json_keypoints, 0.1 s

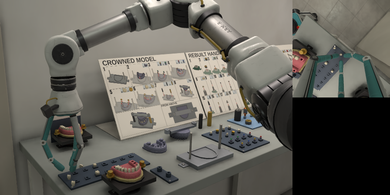R 540 -384 43, 0 0 -100, 68 -73 -1, 19, tips 0 -16 200, 14 8 200, -14 8 199. Base. Camera 390 366 417, -6 -97 -25, -100 6 1
{"arm": {"points": [540.2, -384.3, 163.3, 526.4, -369.4, 43.4, 552.9, -398.1, 43.2], "thumb": [0.0, -15.7, 199.5], "index": [13.5, 8.4, 199.9], "middle": [-14.2, 7.8, 199.5]}, "base": [0.0, 0.0, 0.000]}

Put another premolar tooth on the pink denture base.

{"arm": {"points": [538.9, -384.0, 162.3, 525.6, -369.1, 42.3, 552.4, -398.0, 42.2], "index": [12.8, 7.8, 199.9], "middle": [-14.1, 7.8, 199.5]}}
